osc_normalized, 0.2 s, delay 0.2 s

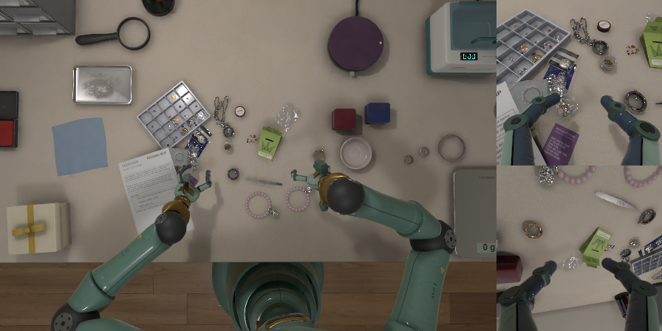R 422 -38 113, 30 25 -92, -26 95 18, 40, tips 0 -26 97, 0 25 97. L 422 211 56, 71 -24 -66, -32 -95 0, 36, tips 0 25 96, 0 -22 96. Camera 399 98 924, 4 -1 -100, 0 -100 1

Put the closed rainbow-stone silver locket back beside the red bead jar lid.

[0.008, -0.136, 0.030, 0.045, -0.156, 0.111, 0.03, 0.000, 0.000, 0.000, 0.000, 0.000, 0.000, -0.003, -0.131, -0.024, -0.013, -0.025, -0.141, 0.04, 0.000, 0.000, 0.000, 0.000, 0.000, 0.000]
